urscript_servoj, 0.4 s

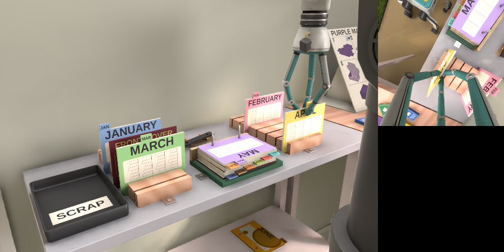R joints 16 60 -38 111 56 -85 36, 441 -394 883, 0 0 -100, 100 1 0, 6, tips 0 -9 200, 8 5 200, -8 5 200. Torso joints 532. Base. Camera -93 255 1144, 81 -47 -35, -51 -86 -2
servoj([0.2820, 1.0500, -0.6566, 1.9430, 0.9820, -1.4790, 0.6321])
rq_move(246)
set_thumb([0.000, -0.009, 0.200])
set_index([0.008, 0.005, 0.200])
set_middle([-0.008, 0.005, 0.200])
set_torso([0.532])
set_base([0.000, 0.000, 0.0000])

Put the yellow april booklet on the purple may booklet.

servoj([0.2887, 1.0632, -0.6464, 1.9637, 0.9984, -1.4953, 0.6393])
rq_move(255)
set_thumb([0.000, -0.005, 0.198])
set_index([0.002, 0.001, 0.197])
set_middle([-0.001, 0.001, 0.197])
